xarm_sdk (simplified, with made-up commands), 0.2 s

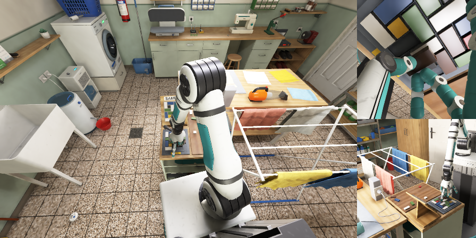R 452 69 65, 0 0 -100, -20 -98 0, 11, tips 0 -14 146, 90 -29 145, 7 12 146, -7 12 146, -94 -31 143. Base. Camera 16 170 885, 61 -15 -78, -24 -97 0
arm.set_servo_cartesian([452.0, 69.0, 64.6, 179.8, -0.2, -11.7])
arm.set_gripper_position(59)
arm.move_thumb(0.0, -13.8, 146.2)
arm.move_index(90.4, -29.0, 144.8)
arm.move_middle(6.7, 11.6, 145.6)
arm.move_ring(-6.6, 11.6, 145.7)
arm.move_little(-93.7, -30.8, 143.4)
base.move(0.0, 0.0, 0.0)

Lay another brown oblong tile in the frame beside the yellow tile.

arm.set_servo_cartesian([445.4, 91.2, 55.8, 180.2, 0.2, -11.8])
arm.set_gripper_position(0)
arm.move_thumb(0.0, -1.2, 138.7)
arm.move_index(90.3, -28.8, 144.9)
arm.move_middle(1.9, 2.3, 139.7)
arm.move_ring(-1.8, 1.6, 139.9)
arm.move_little(-92.7, -29.8, 143.4)
base.move(-0.2, 0.0, 0.0)
